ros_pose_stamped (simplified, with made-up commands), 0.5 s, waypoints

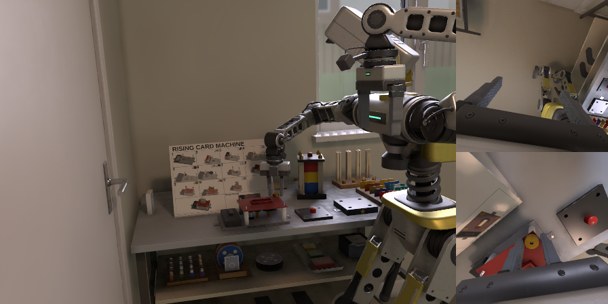R 322 -356 844, 0 0 -100, -92 40 0, 33. L 269 301 1179, 0 0 -100, 0 -100 0, 110. Base. Camera 683 1042 1293, -13 -97 -19, -99 14 -6
right_pose: {position: {x: 0.3218, y: -0.3556, z: 0.8445}, orientation: {x: -0.550, y: 0.835, z: 0.000, w: 0.000}}
right_gripper: {position: 0.0327}
left_pose: {position: {x: 0.2688, y: 0.3014, z: 1.1789}, orientation: {x: -1.000, y: 0.000, z: 0.000, w: 0.000}}
left_gripper: {position: 0.1100}
base: {forward: 0.0000, left: 0.0000, turn_left: 0.000}

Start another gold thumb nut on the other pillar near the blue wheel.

right_pose: {position: {x: 0.3025, y: -0.3800, z: 0.9433}, orientation: {x: -0.698, y: 0.716, z: -0.001, w: 0.002}}
base: {forward: 0.0002, left: 0.0000, turn_left: 0.000}
